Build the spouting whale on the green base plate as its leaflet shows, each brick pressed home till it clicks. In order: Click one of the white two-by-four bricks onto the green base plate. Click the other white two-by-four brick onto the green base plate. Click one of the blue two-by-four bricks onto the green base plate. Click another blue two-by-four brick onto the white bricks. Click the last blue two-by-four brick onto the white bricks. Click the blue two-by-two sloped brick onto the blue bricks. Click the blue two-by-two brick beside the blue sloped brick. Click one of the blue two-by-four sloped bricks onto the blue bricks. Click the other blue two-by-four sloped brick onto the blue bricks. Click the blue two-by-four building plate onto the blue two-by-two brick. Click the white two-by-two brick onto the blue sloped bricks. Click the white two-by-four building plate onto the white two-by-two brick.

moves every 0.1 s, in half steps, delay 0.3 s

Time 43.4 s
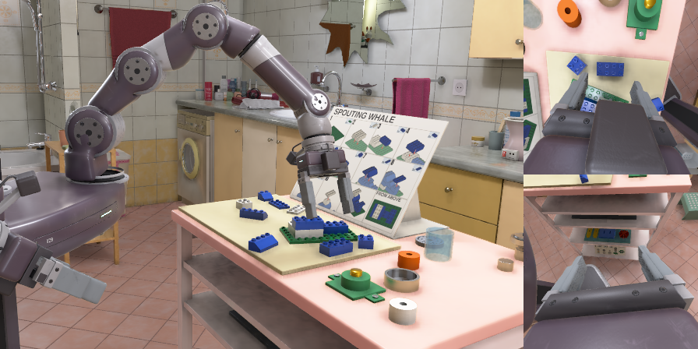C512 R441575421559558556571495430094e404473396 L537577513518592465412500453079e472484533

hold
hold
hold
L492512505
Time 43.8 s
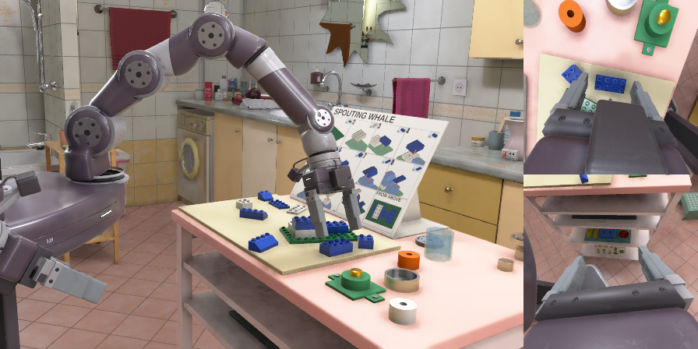C512 R441575421559558556571495430094e404473396 L541583509522592467417500444079e475487530

L487522506500502500500
L490528505
L496530502
L500522500
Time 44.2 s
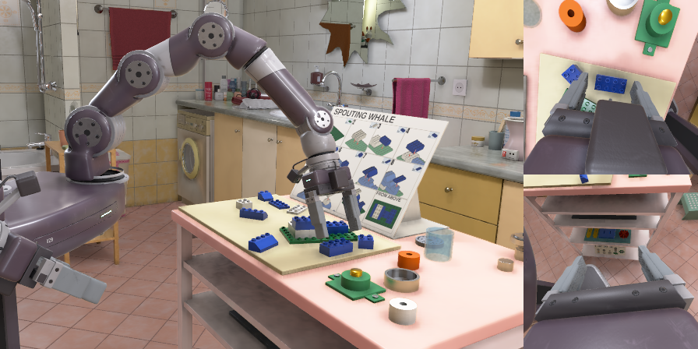C512 R441575421559558556571495430094e404473396 L540583509523591467417500444079e475488530

L500512500
hold
L497502501
L497502501498500499473
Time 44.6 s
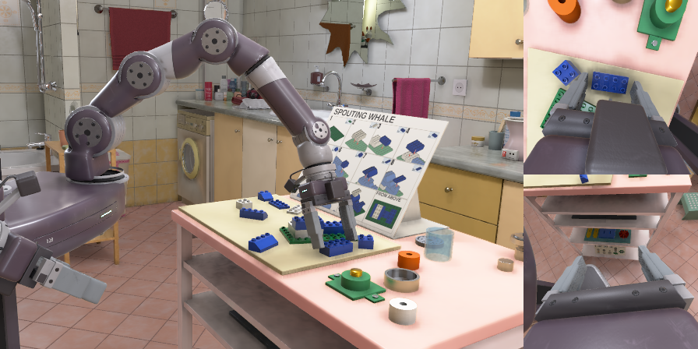C512 R441575421559558556571495430094e404473396 L539589510522591466417500445079e476490530

hold
hold
hold
hold
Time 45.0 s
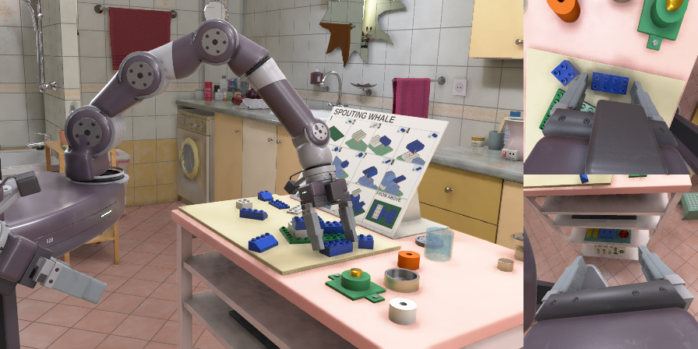C512 R441575421559558556571495430094e404473396 L539590510523591466417500445079e477490531

hold
L499480502500504500500
L497456505500510500500
L486436522500516500500
L477426544500522500500
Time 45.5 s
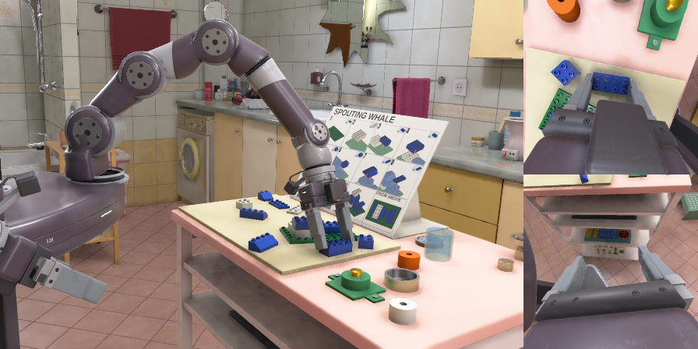C512 R441575421559558556571495430094e404473396 L539590510523591466417500445062e477490531

L462444575499528502500
L449472598501532503500
L450494601499530502500
L456506588499524502500
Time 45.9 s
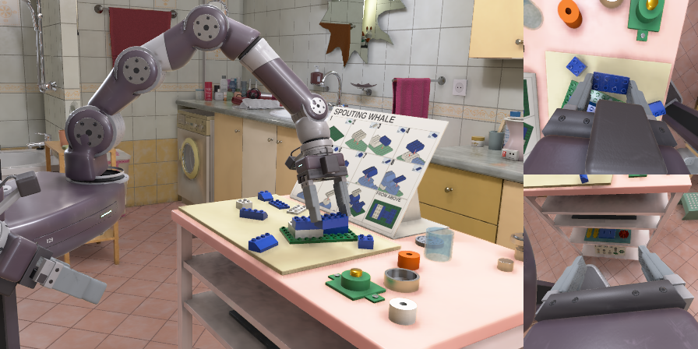C512 R440575421559558556571496430094e404473396 L536575516519591463410501457062e471483534

L466516561502518501500
L478520538502512501500
L490514520
L496506507500502500500
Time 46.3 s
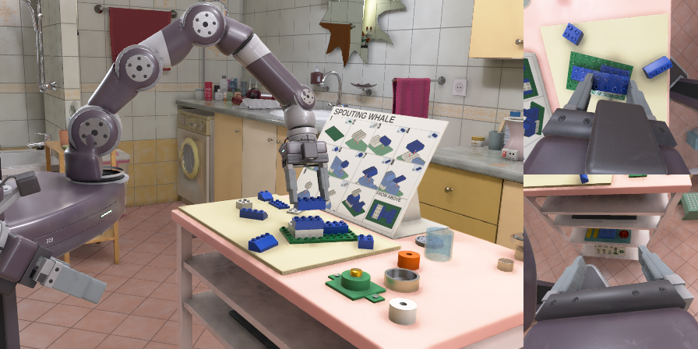C512 R440575421559558556571495430094e404473396 L526574535511590459403500475062e467481545

hold
hold
L499512497
L499522497500502500500
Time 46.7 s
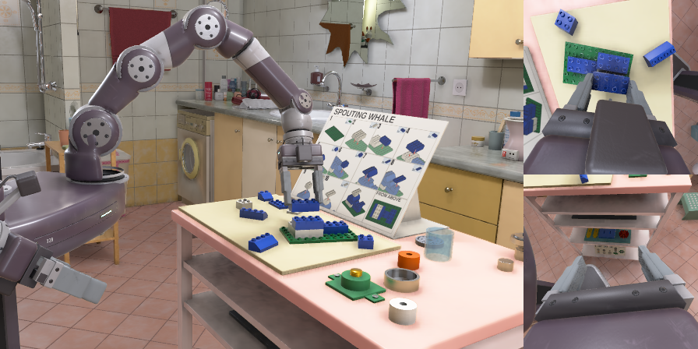C512 R441575421559558556571495430094e404473396 L524576539509591459402500479062e468482548

L500524496
L499522494
L498518496
L498512499
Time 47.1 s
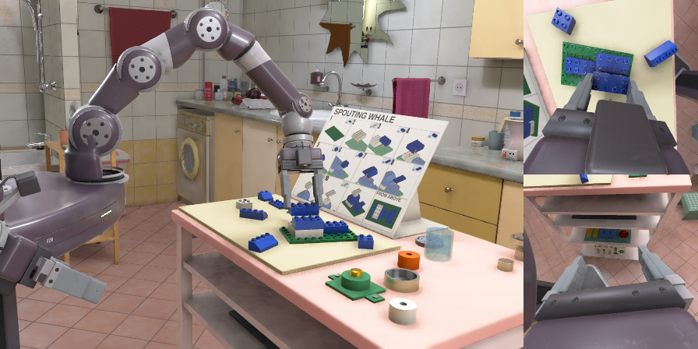C512 R441575421559558556571495430094e404473396 L524579538509591459402500480062e468483548

L500510500
L500508500
hold
L498504499
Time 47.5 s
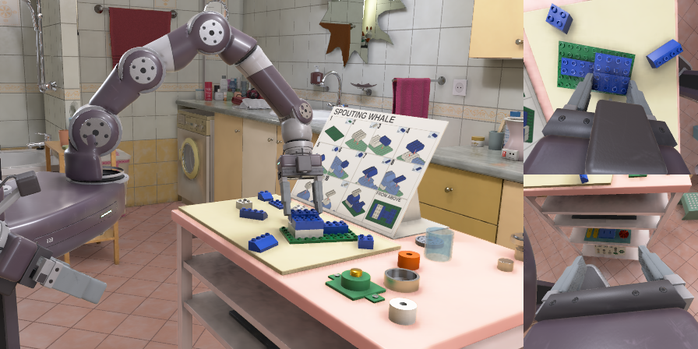C512 R440575421559558556571495430094e404473396 L524582538509591459402500480062e470485548

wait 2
L498512499502500501500
L498520499
L499526497
L499530497503500502500
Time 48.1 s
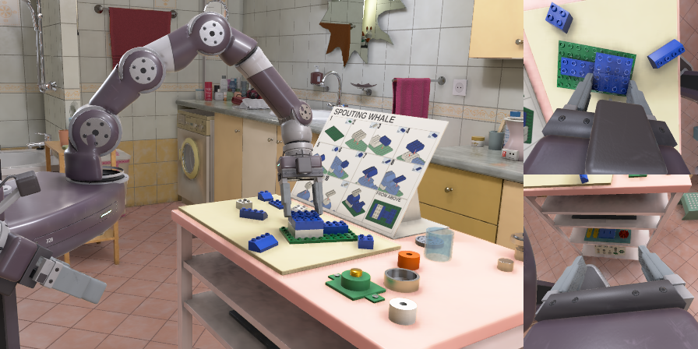C512 R440575421559558556571495430094e404473396 L524583538509591459402501480062e470486548

L500530496
L500534496
hold
hold
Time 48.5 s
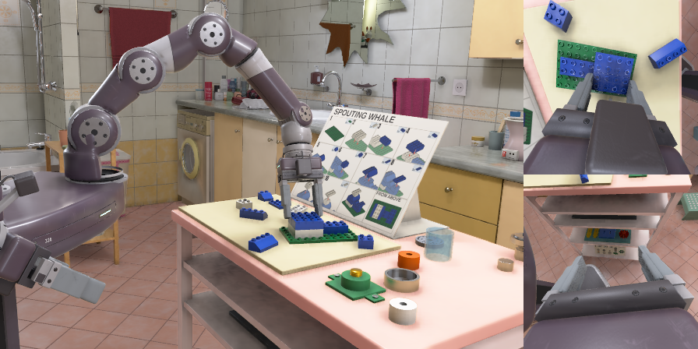C512 R440575421559558556571495430094e404473396 L524583538509591459402501480062e471486548

L499520497
L500508500500500500510
L500504500
L500502500
hold
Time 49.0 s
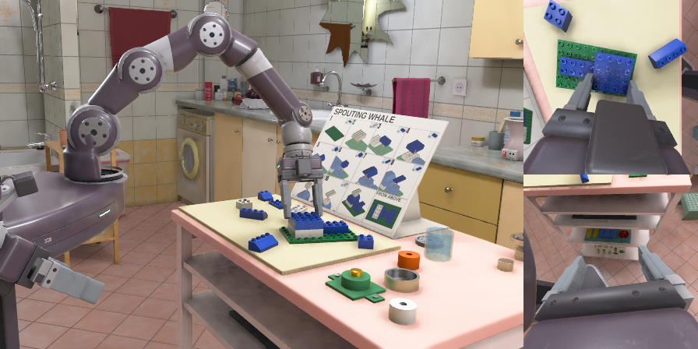C512 R440575421559558556571495430094e404474396 L524584538509591460402501479062e471486548

L497498501
L499482502
L497464508502498501500
L489462540506494502500
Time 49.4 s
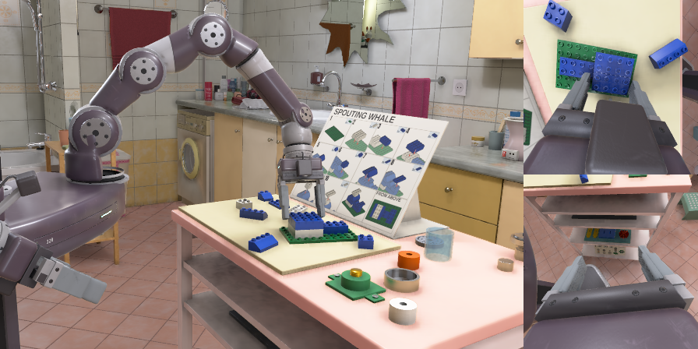C512 R440575421559558556571495430094e404473396 L524584538509591459402501480072e471486548

L478472576512488503475
L471486602514484504500
L468498614516482505500
L466506621517482506500
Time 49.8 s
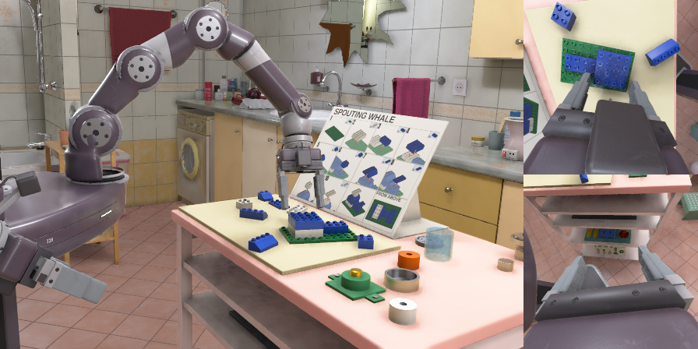C512 R441575421559558556571496430094e404473396 L523578541509592462403501478072e467483548

L466510621517482506500e489502543
L464514620516482508500e493508545
L464516620518482509500e493514545
L466520621518482509500e493522545
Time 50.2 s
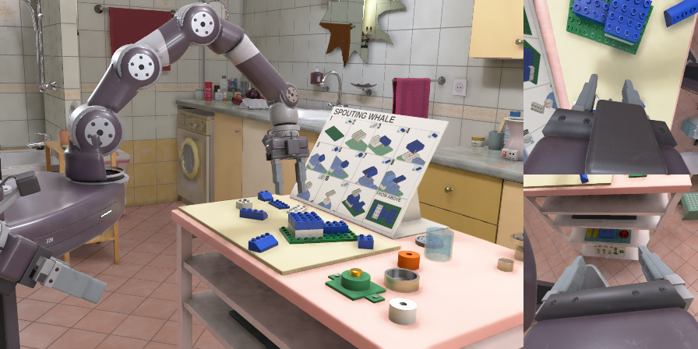C512 R440575421559558556571495430094e404473396 L517576564510596473406500466047e462481556

L467520619516482508500e494526546
L469520606515484507500e497528543
L472520589512488508500e498526537
L481520564510490506500e502524527
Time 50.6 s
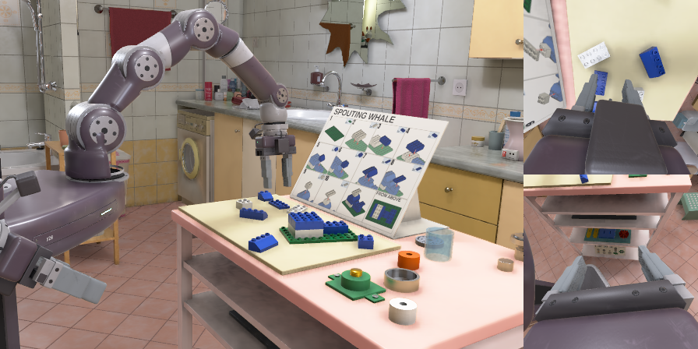C512 R440575421559558556571495430094e404473395 L510579590507599485411500454047e461483566

L489520540508492503500e503518518
L493514519e502510508
L498506506e501502503
L500502500502500501500e501500498
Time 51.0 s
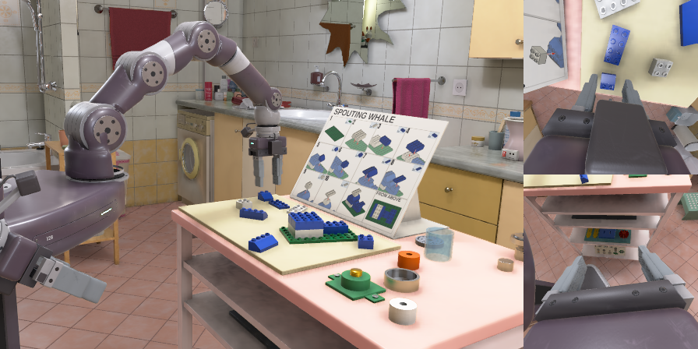C512 R440575421559558556571495430094e404473395 L505582607504600493416499446047e460489574

Le501500498
hold
L498504499
L497514498
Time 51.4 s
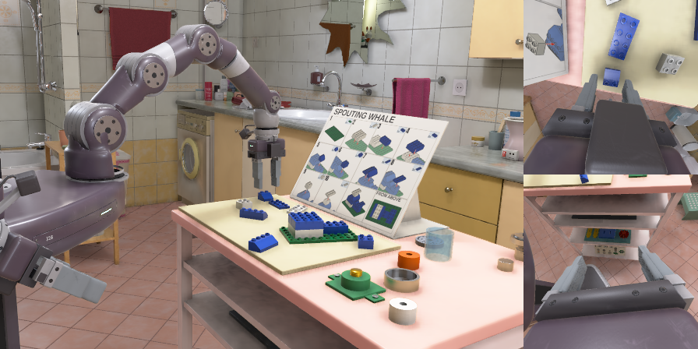C512 R440575421559558556571495430094e404473395 L504584611503600496417500444047e460490575

L494522498
L496528500
L498528499
L498520499
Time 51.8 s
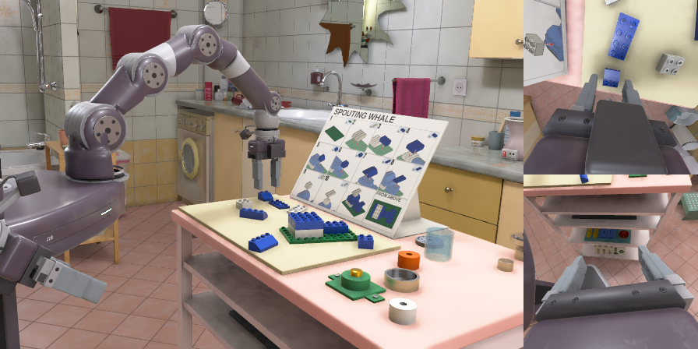C512 R440575421559558556571495430094e404473395 L504585611503600496417500444047e460491575

L500512500
L500508500
hold
hold
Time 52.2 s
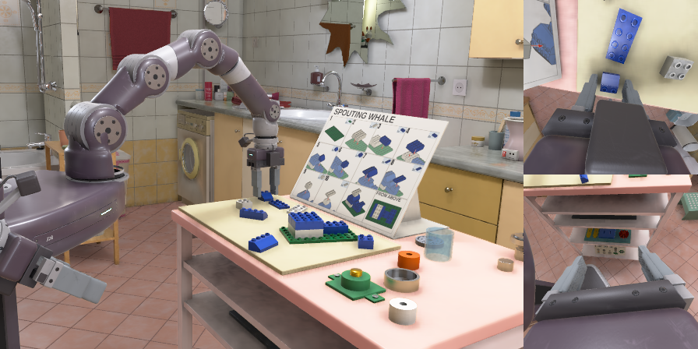C512 R441575421559558556571495430094e404473395 L504590611503600496417500444047e461493576

L498500499500502500473
hold
hold
hold
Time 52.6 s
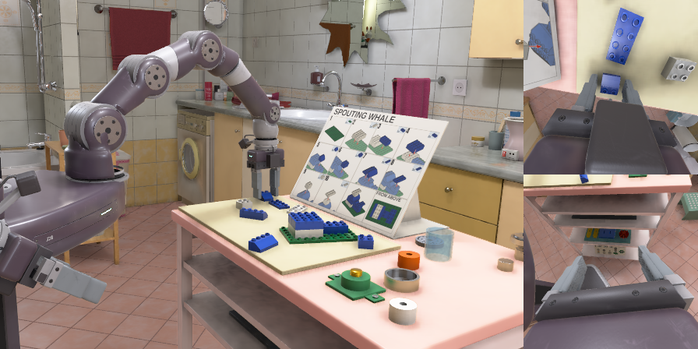C512 R440575421559558556571495430094e404473395 L504591611503600496417500444047e462494576

hold
hold
L501482498498494499500
L504460493495488497500
L514444471493478493500
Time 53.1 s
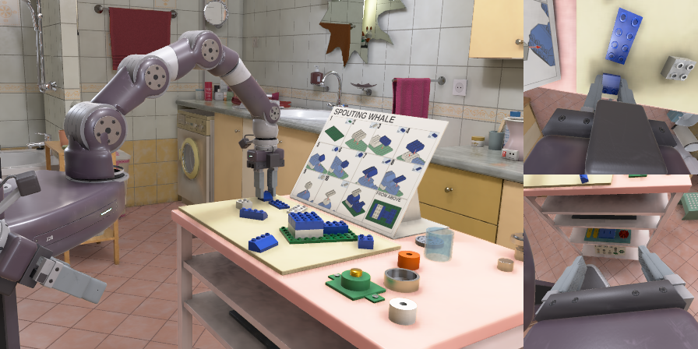C512 R440575421559558556571495430094e404473395 L504591611503600496417500444030e462494576

L525440445491468492500
L539448420489460491500
L547462404490456489500
L550476395492456490500
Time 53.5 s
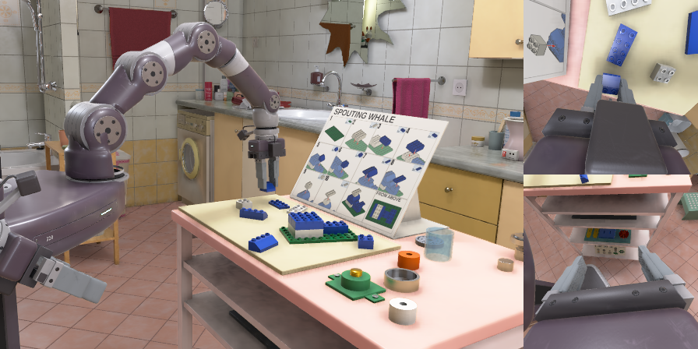C512 R440575422559558556571495430094e404473395 L505584608506600493422500437030e460489574

L550486392494456491500
L550492392496456495500
L550496392498456499500
L551502393499458502500
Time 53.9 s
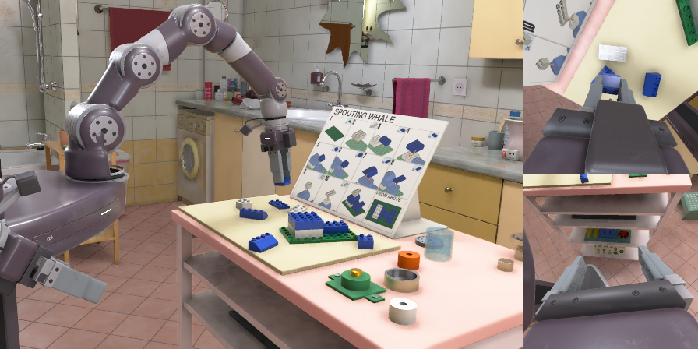C512 R440575421559558556571495430094e404473395 L515575586516598491449501414030e459480563

L548506395500458504500
L548506395499458509500
L547508397500458512500
L541510405499462513500
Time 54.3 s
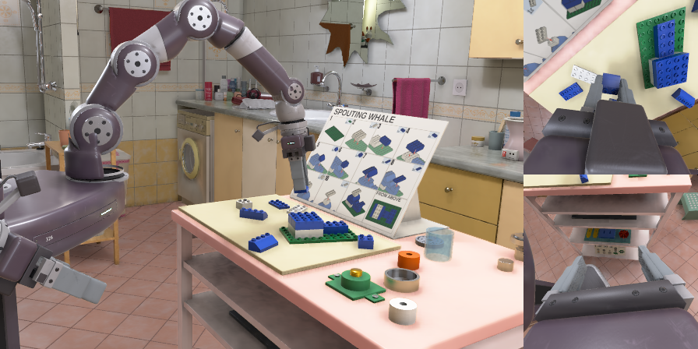C512 R440575421559558556571495430094e404473395 L525574567517598496475500403030e463478550

L534512420497466512500
L524514444497474508500
L515516465497484505500
L506510483
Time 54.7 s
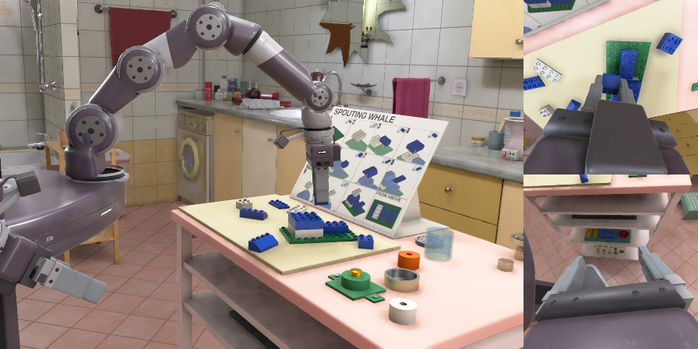C512 R441575421559558556571495430094e404473395 L535575543507600501509500400030e471483538

L500506496500498500500
hold
hold
L496512502499500502500
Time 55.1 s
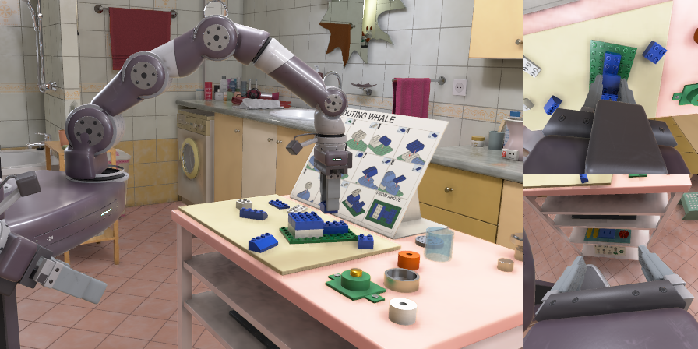C512 R441575421559558556571495430094e404473395 L538577537503600500519499402030e476488534

L494522501
L493524500497498501500
L493520500
L496516500500500500500
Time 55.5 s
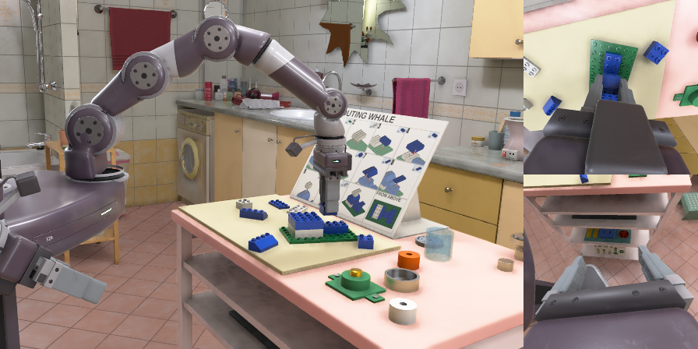C512 R440575421559558556571495430094e404473395 L538578537503600500520500402030e477489534

L497514501
L498512499
L497510501
hold
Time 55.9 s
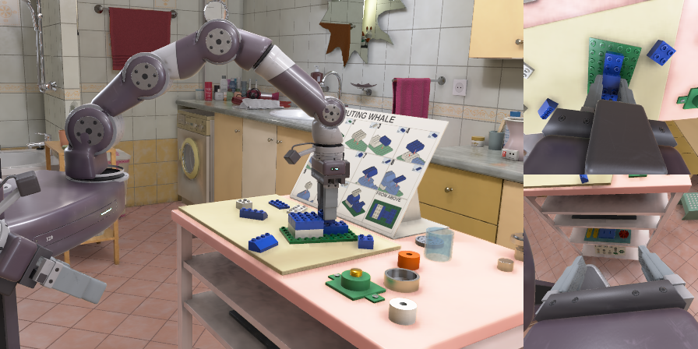C512 R440575421559558556571495430094e404473395 L537583537502600499520499402030e477490534

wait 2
L498512499
L500520500
L500526500
L500528500
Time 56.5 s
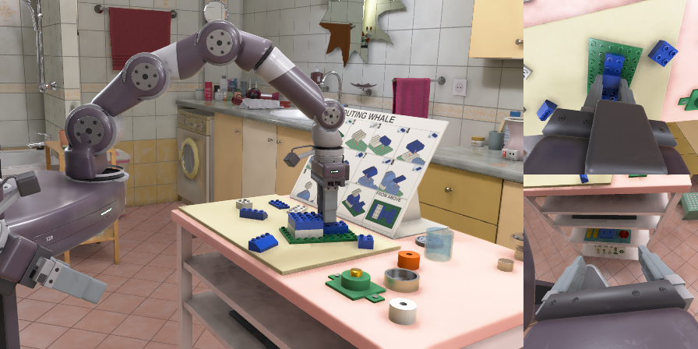C512 R440575421559558556571495430094e404473395 L537584537502600500520499402030e478491534

L500534500
L500538500
hold
hold
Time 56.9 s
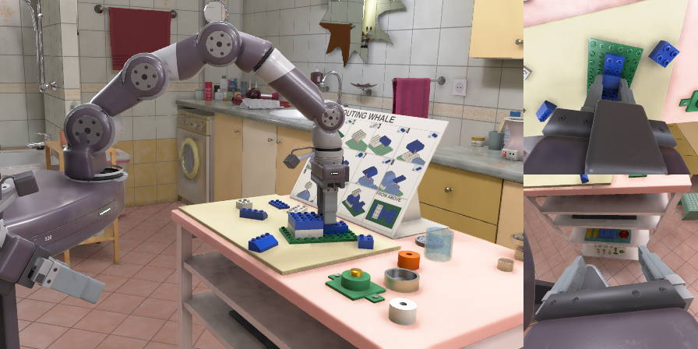C512 R440575421559558556571495430094e404473395 L537585537503600500520500402030e478492534

L497522501
L498508499500500500510
L498506499
L500498500
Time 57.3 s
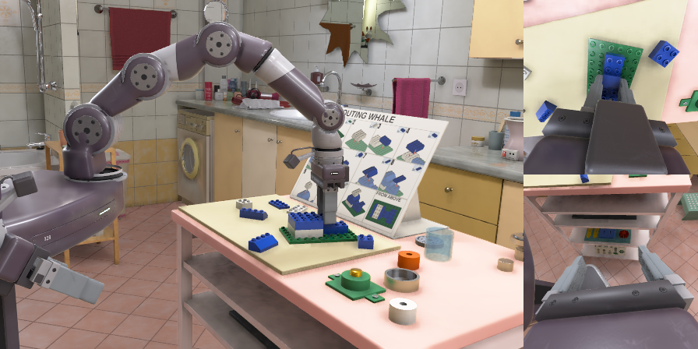C512 R440575421559558556571495430094e404473395 L537585537503600500520499402030e479492534

hold
L499496502
L499482502
L503464499500504496500
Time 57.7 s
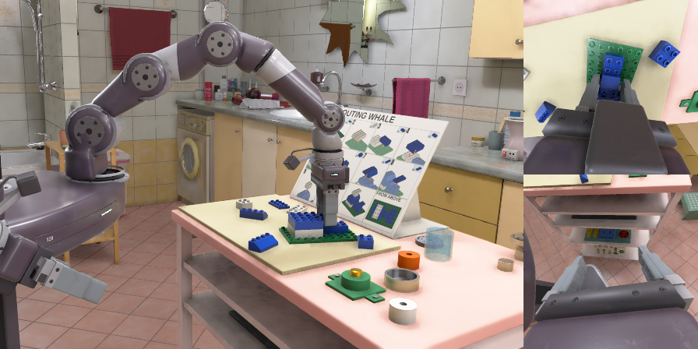C512 R441575421559558556571495430094e404473395 L537585536503600500520500402040e478491534

L511450490501510487500
L522450481503516481507
L538472467504520474500
L552496455502522471500
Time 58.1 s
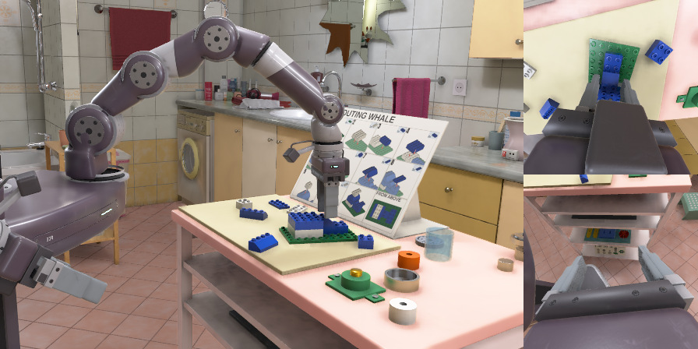C512 R441575421559558556571495430094e404473395 L537581536504600500519499402040e476489534

L560514450500522469500
L557524451499522471500
L547530459498520473500
L539528465499516476500
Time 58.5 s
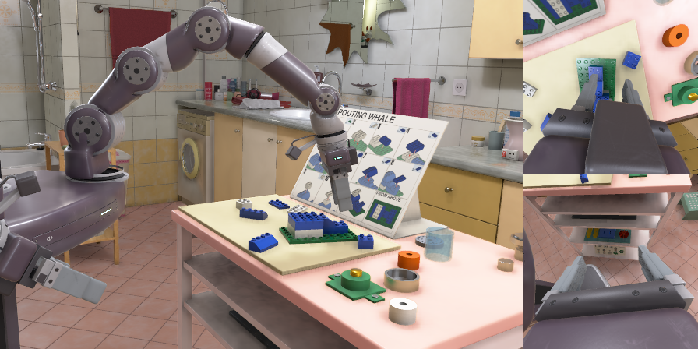C512 R440575421559558556571495430094e404473395 L546575529524597500503499400047e473485530

L527524477497512482500
L514520485499510487500
L506514494
hold
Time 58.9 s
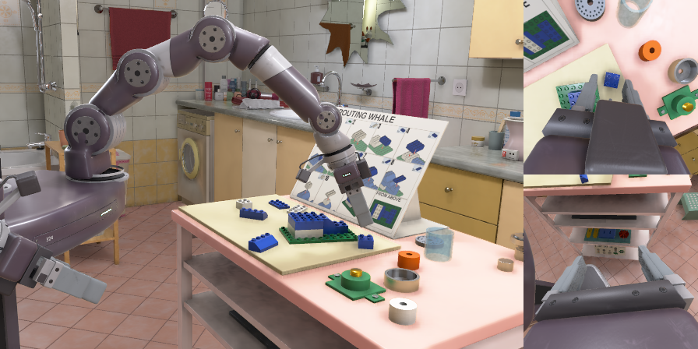C512 R441575421559558556571495430094e404473395 L556581520541591496490500400047e476489527

L499502502498500499500
hold
hold
L497514501
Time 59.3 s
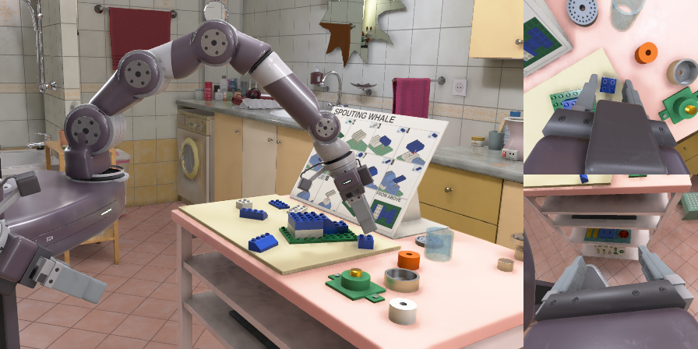C512 R441575421559558556571495430094e404473395 L558583519545589494487500401047e477491527

L497526501502498501500
L499530502
L499528502
L497522501
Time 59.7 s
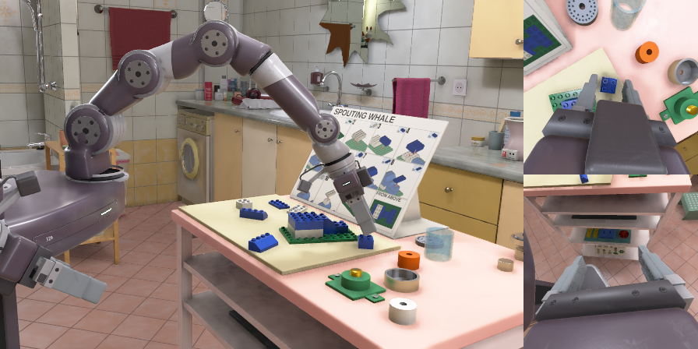C512 R440575421559558556571495430094e404473395 L557585520545589494487500401047e477491527

L497514501
L498508499
hold
hold
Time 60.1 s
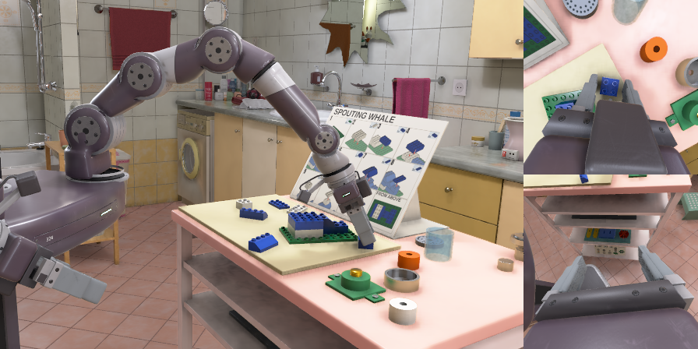C512 R441575421559558556571495430094e404473395 L557589520545589495488500401047e479494527

L499502502500500500473
hold
hold
hold
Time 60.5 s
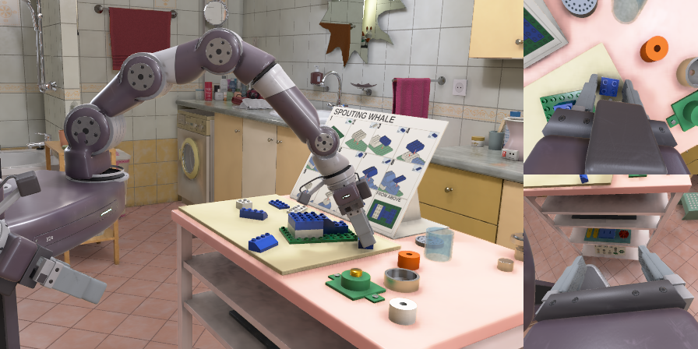C512 R441575421559558556571495430094e404473395 L557590520545589495488500401047e479495526

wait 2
L499486502500498500500
L496470507498492499500
L488458519498486499500
L481454533500480500500
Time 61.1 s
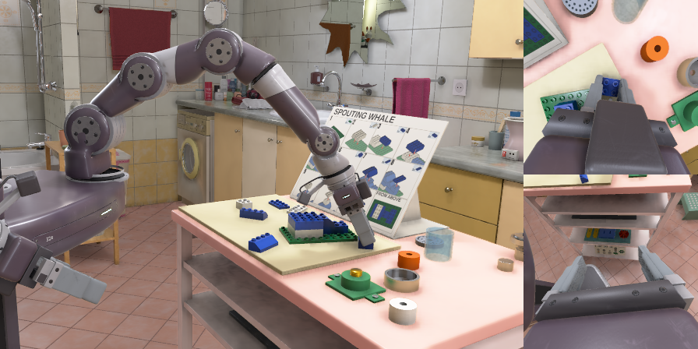C512 R441575421559558556571495430094e404473395 L558590520545589495488500401030e480495527

L473456549499474502500
L469464561499472502500
L466476561499474502500
L468486553499478502500
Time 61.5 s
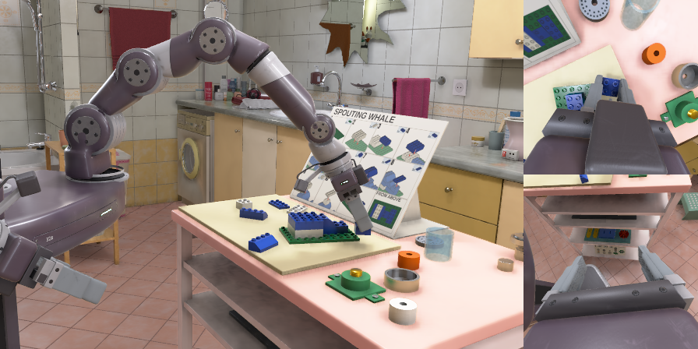C512 R441575421559558556571496430094e404473395 L556583522545589497495500400030e475489528

L477496540500484500500
L486502526502490501500
hold
L498504503500498500500
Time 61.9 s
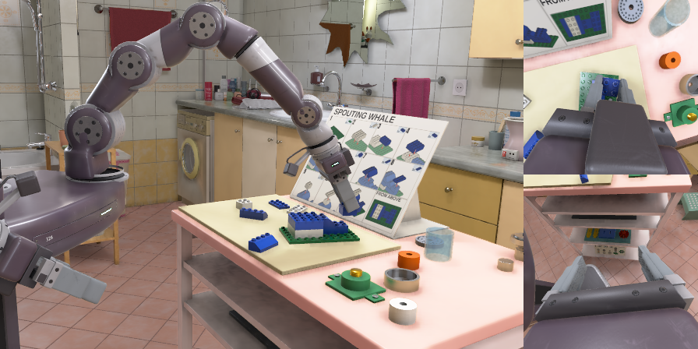C512 R440575421559558556571495430094e404473395 L549576535544590506516498401030e470482532

hold
hold
L496512502
L494524501502500501500
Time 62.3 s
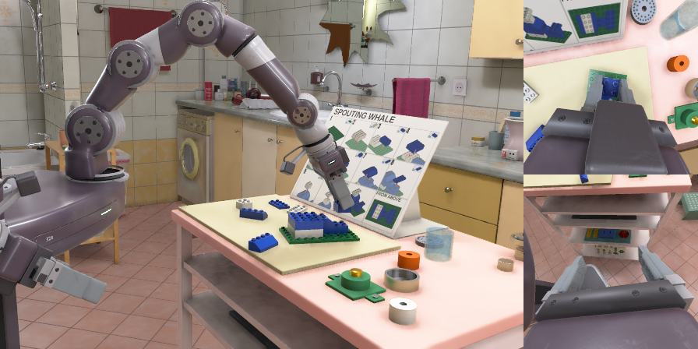C512 R441575421559558556571495430094e404473395 L547576539544590508521499402030e469482533

L493526500
L494522498
L496518500
L497512501
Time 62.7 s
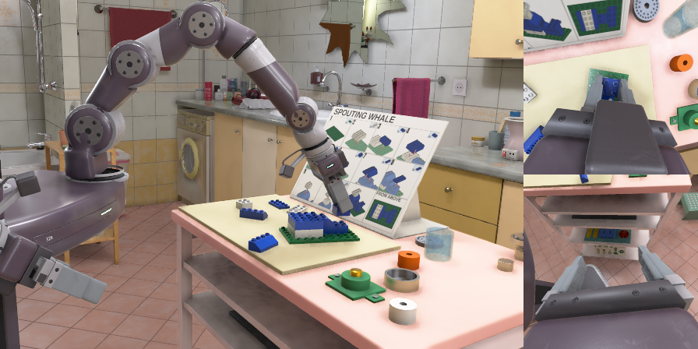C512 R440575421559558556571495430094e404473395 L546579539543590509521500402030e470483533

L499510502
L499510502
hold
hold
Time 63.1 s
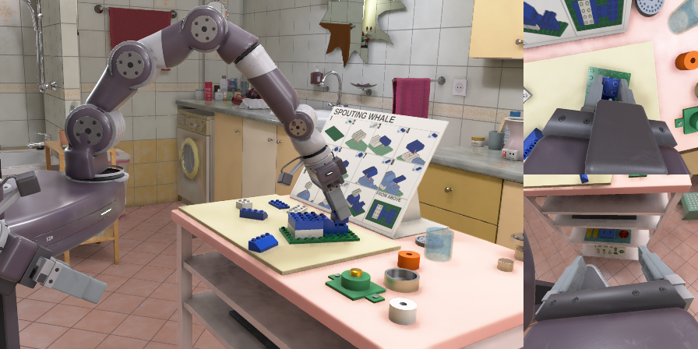C512 R441575421559558556571495430094e404473395 L546582539543590509521500402030e471484532

hold
L497506501
L496506502
hold
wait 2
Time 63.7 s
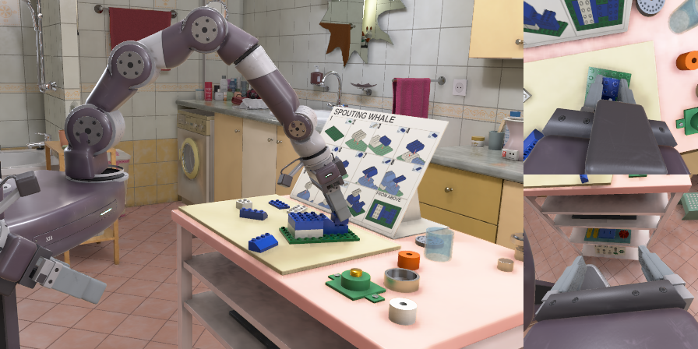C512 R440575421559558556571495430094e404473395 L546583539544590509521500402030e471485533

L500512500
L502520501
L502524501
L503526502499500502500
